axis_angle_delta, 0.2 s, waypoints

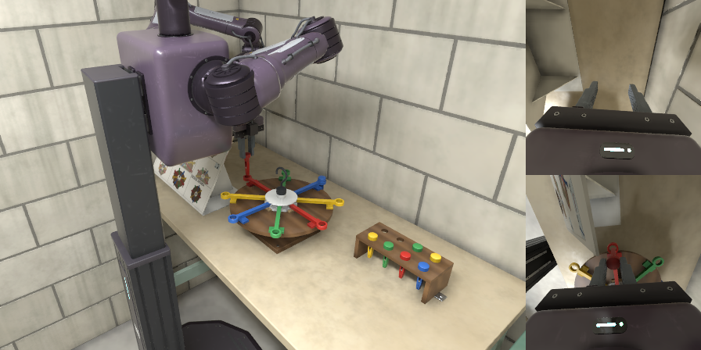R 300 116 206, 0 0 -100, 100 7 0, 24. L 473 340 271, 0 0 -100, 100 0 0, 56. Base. Camera -287 -877 743, 48 74 -47, 83 -55 -1

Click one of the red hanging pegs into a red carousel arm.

right position: 0.0 -0.2 -0.6; rotation: -0.04 0.04 1.00 1.5; gripper: 0.0
left position: 0.0 0.0 0.0; rotation: -0.04 -0.14 -0.99 0.1
base: 0.0 0.0 0.0
